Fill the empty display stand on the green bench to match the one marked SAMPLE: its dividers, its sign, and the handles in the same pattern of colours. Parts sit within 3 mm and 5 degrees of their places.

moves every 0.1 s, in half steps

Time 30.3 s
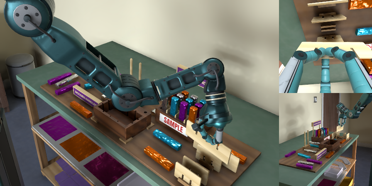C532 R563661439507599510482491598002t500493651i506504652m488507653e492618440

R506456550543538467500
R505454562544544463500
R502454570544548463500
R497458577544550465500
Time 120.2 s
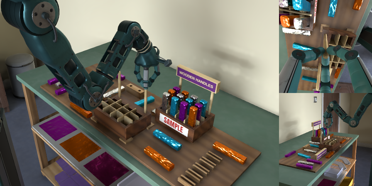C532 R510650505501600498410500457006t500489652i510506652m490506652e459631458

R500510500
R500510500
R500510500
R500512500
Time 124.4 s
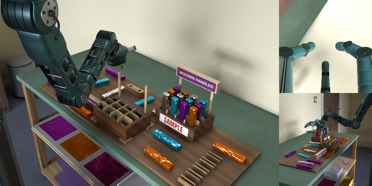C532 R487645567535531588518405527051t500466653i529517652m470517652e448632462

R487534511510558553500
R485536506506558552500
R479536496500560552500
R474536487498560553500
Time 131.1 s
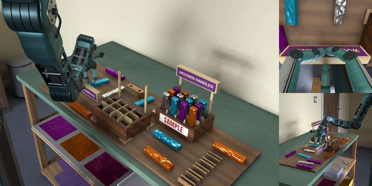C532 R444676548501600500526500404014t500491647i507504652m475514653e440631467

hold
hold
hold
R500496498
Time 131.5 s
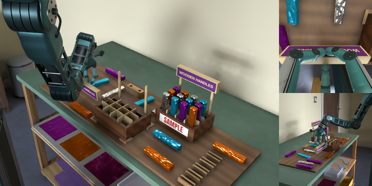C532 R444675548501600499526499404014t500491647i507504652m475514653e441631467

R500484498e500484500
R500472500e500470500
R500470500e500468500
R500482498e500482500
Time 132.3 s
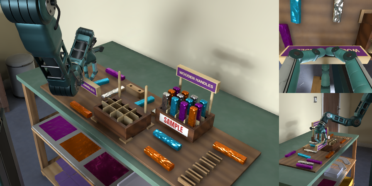C532 R444670548501600499526499404014t500491647i507504652m475514653e440626467

R513480492496500502500
R528462485494500503500
R542446479492502503500
R549436472491502505500
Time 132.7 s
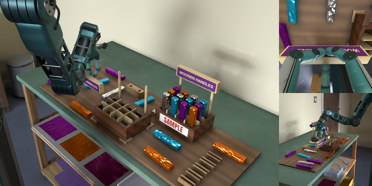C532 R448664546499600497526497404014t500491647i507504652m475514653e443625469

R561426471491504505500
R573422470491504505500
R583424471494504505500
R591430472500506502500
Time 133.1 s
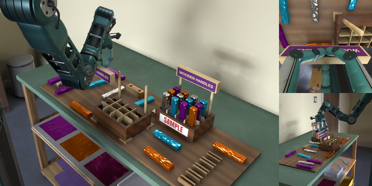C532 R464647539495599491523493403014t500491647i507504652m475514653e452621473

R599440471504506500500
R601454471508504497500
R605474470520508496500
R601488469528512497500
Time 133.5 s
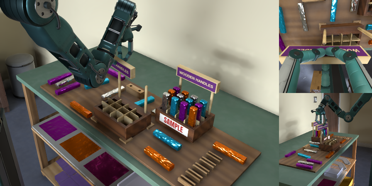C532 R486637533496600500518501402014t500491647i507504652m475514653e463619471

R575490455508498499500
R546486445482480500500
R523504457478480500500
R508524479486488500500
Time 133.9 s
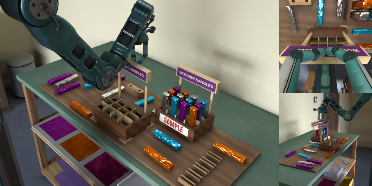C532 R498635523496600498525499403014t500491647i507504652m475514653e470618468

R501522492492494501500
hold
hold
hold
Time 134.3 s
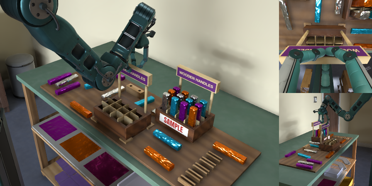C532 R498639521496600493528495404014t500491647i507504652m475514653e469618468

hold
R500502502500502498500
R500506500
R498508498
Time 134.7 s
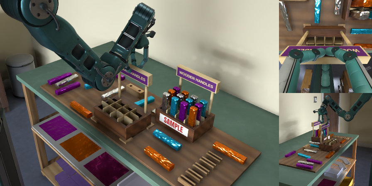C532 R498639521496600493527494404014t500491647i507504652m475514653e469618468

R500510498
R500510500
R500510500
R500510500
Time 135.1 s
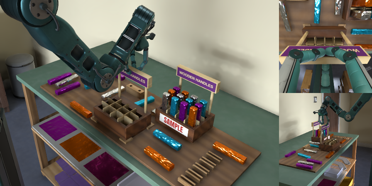C532 R498642521496600493527495404014t500491647i507504652m475514653e468619467

R500510500
R500510500
R500510500
R500508500
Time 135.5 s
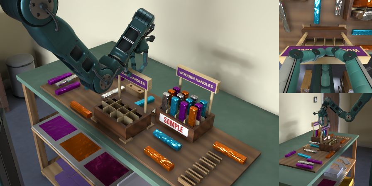C532 R498644521496600493528494404014t500491647i507504652m475514653e467620466

R500508498
hold
R500502500
hold
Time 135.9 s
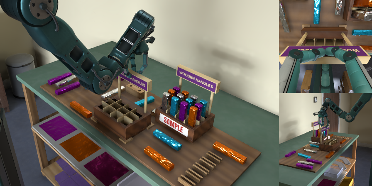C532 R498645521496600493527495404014t500491647i507504652m475514653e467620466

R500500500
hold
Rt500498501i491495493m517490493
R498498498t500489503i505503498m509495497
R498498496t500484505i515509501m503498500
Rt500485504i516509501m502499499
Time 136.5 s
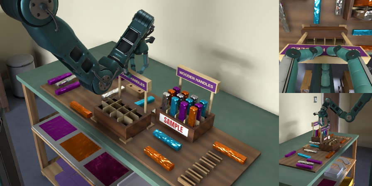C532 R498645521496600493528495404024t500481650i513507651m476514653e467620466

R498500498t500489503i514508502
Rt500496501i507504501m501500500
R500498500t500501500i501501500
R500494500t500502500i498499500
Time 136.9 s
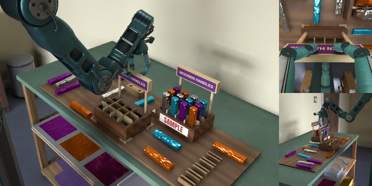C532 R498645521496600493528494404039t500472653i525514653m477513652e467620466

R500488500
R500482500
R500472500
R500464500
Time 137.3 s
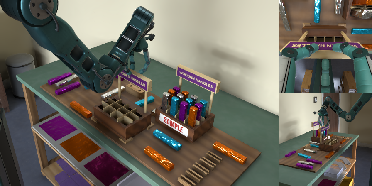C532 R498641521496600493527494404036t500474653i523513653m477513653e468619467

R500474500
R500492500500500500500
hold
hold
R515496488502516502500t500498500i502501500m498501500
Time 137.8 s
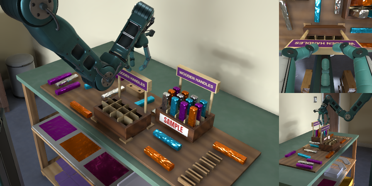C532 R498638521497600493527495404036t500474653i523513653m477513653e469618468

R531492474504532504500t500492500i507504500m493504500
R549490454505546506500t500487500i511506500m489507500
R562490439505554506500i510506500m490506500
R566502420502562504500
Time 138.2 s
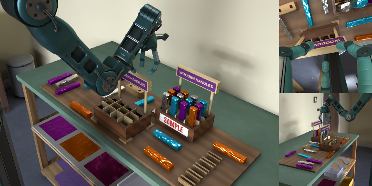C532 R507636512492600499496499400058t500462653i532519653m468519653e472620462

R562518407498564502500
R550544404496556502500
R536568411496548500500
R528590424496540498500
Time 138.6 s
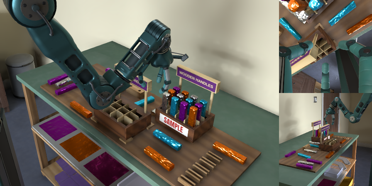C532 R517642494490599502458497409064t500460653i535520653m465520653e469625449

R525602435498534496500
R526608449499528492500
R528608459501522488500
R529602471504518483500
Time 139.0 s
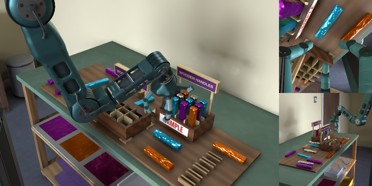C532 R524667480494600503436499423064t500460653i535520653m465520653e458630441

R528590481506514481500
R523574487506512481500
R517556492506508483500
R510532497505504489500
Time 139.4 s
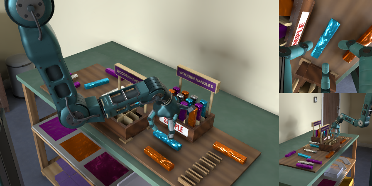C532 R530683477507599508429510430064t500460653i535520653m465520653e452632437

hold
R500500502500500498500
hold
hold
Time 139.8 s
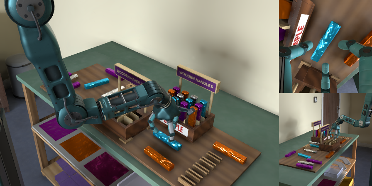C532 R530685477509599508429512431064t500460653i535520653m465520653e451632437

R500512502
R498524504
R498530504500498500500
R500532502
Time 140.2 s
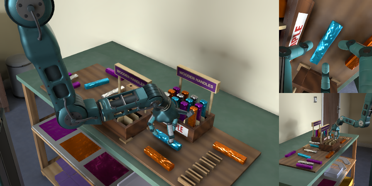C532 R530689477509599508429512430064t500460653i535520653m465520653e451632437

R500530502
R500526502
R500522500
R500518500
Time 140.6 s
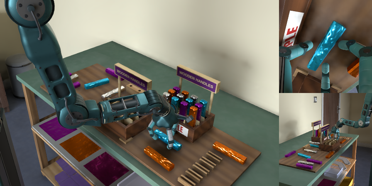C532 R530695478509599508430512430064t500460653i535520653m465520653e451632437

R500510500
hold
hold
hold
Rt500506500i496497500m504497500
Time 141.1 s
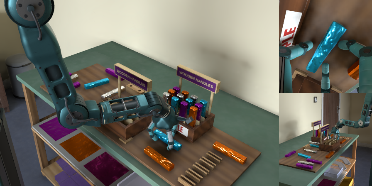C532 R530696478509599508430512430064t500460653i535520652m465520652e452632437

hold
Rt500506500
Rt500506500i496497500m505497500
Rt500506500i496497500
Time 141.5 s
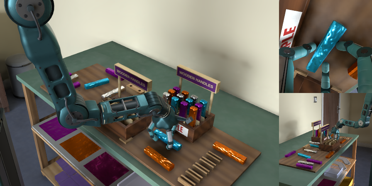C532 R530696478508599508430512430052t500469653i530517652m468519653e452632437

R502502500t500506500i496497500m505497500
Rt500506500i496497500m505497500
Rt500506500i496497500m505497500
Rt500501500i500500499m505497500
Rt500500499m506497500
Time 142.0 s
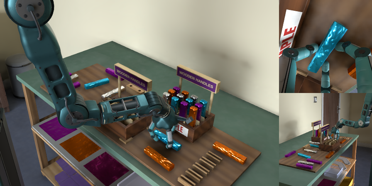C532 R530696478508599509430512430046t500473654i528516653m470517653e452632437

Ri500500499m506496499
Rm507496499
Ri501500500
hold
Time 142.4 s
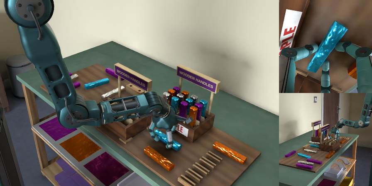C532 R530696478508599509430512430044t500472653i528516652m472516653e452632437

Rm506496499
hold
hold
Rm506496499
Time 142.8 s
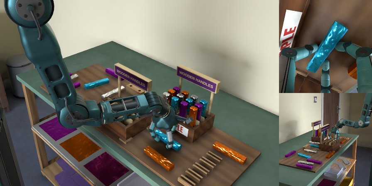C532 R530696478508599509430512430044t500472653i528516652m474515653e452632437

Rt500504498i498499499m505497498
Rt500509497i491495498m511494496
Rt500514495i485492495m517490493
Rt500515494i485491494m517490492
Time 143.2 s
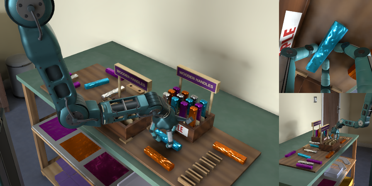C532 R530696478509599508430512430038t500473653i524514651m478513652e452632437

Rt500516494i489493495m514491493
Rt500515494i492495496
R500496500i492495497m512492494
R500488500i493494497m512492494
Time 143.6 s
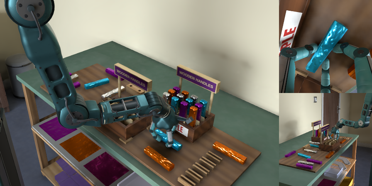C532 R530696478509599508430512430035t500472653i522513650m479512651e452632437

R500482500i493494497m511491494
R500478500i493494497m511491495
R500474500i493494497m511491495
R500468500t500516494i493493497m510490495
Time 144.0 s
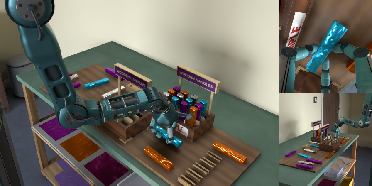C532 R530691478509599508430512430035t500472653i522513650m479512652e451632437

R500468500i494493497m510490494
R500470500i494493497m510490494
R500478500i494492497m510489495
Ri494492497m509489495
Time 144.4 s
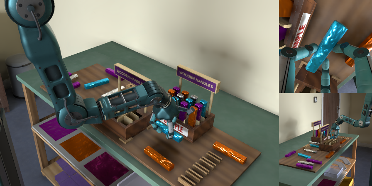C532 R530685478509599508430512430035t500472653i522513650m479512652e451632437

Ri494492497m509489495
Ri494492497m509488495
Ri495492497m509488495
R507498491500498500500i495491497m509488495
R517498476500494502500i495491497m509488495
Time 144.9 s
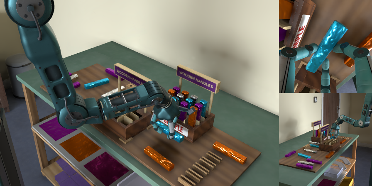C532 R531685476508599508430512429035t500472653i522513650m479512652e451632437

R530500460498492502500i495491497m508488495
R539500449498490502500i496491497m508488495
R538508447498488504500i496491498m508487495
R533520452500488504500i496491498m508487495
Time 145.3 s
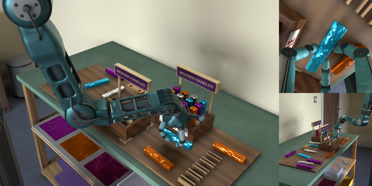C532 R538686466505600508436509424035t500472653i522513651m479512652e458631436

R522532465500490502500i496491498m508487495
R510538483i496491497m507487495
R502530496i496491497m507487495
R500514500i497491497m507487495
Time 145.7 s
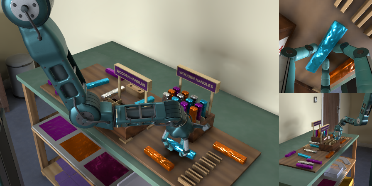C532 R541693462504600509439509422035t500472653i522513651m479512652e462630435

Ri497491497m507487495
Ri497490497m507487495
Ri497490497m507487495
R498502500i497490497m507487495
R498506500i498490497m507488495
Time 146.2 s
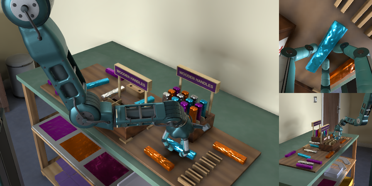C532 R541693462504600508439509422035t500472653i522513650m479512652e462630435

R498510502t500517493i498490497m507488495
R500510502i498490497m507488495
R500510500i498490498m507488495
R500510500i498490498m507488495
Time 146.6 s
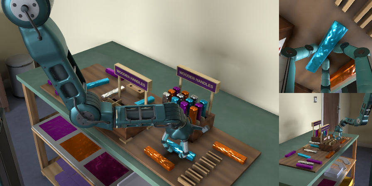C532 R540695463505600508439509422035t500472653i523513650m479512652e462630435

R498508500i498490498m507488495
R500502500500500498500i498490498m507488495
Ri498490498m507488495
Ri498490498m507488495
